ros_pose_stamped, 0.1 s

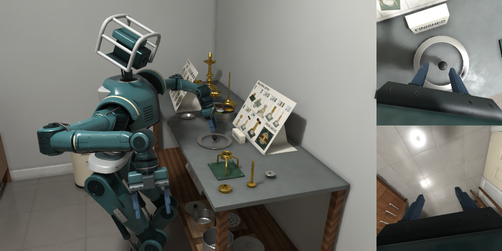R 301 -609 1002, 18 -28 -94, 94 34 7, 76. L 382 293 882, 30 -2 -95, -9 -100 -1, 50. Base. Camera 545 -1384 1621, -16 90 -40, 98 18 0
right_pose: {position: {x: 0.3005, y: -0.6089, z: 1.0018}, orientation: {x: 0.569, y: 0.805, z: -0.065, w: 0.156}}
right_gripper: {position: 0.0760}
left_pose: {position: {x: 0.3822, y: 0.2933, z: 0.8819}, orientation: {x: 0.987, y: -0.048, z: 0.152, w: 0.002}}
left_gripper: {position: 0.0503}
base: {forward: 0.0000, left: 0.0000, turn_left: 0.000}

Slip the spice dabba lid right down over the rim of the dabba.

right_pose: {position: {x: 0.3003, y: -0.6089, z: 1.0019}, orientation: {x: 0.569, y: 0.805, z: -0.065, w: 0.156}}
left_pose: {position: {x: 0.3838, y: 0.2838, z: 0.8799}, orientation: {x: 0.987, y: -0.042, z: 0.154, w: 0.011}}
base: {forward: 0.0000, left: 0.0001, turn_left: 0.000}
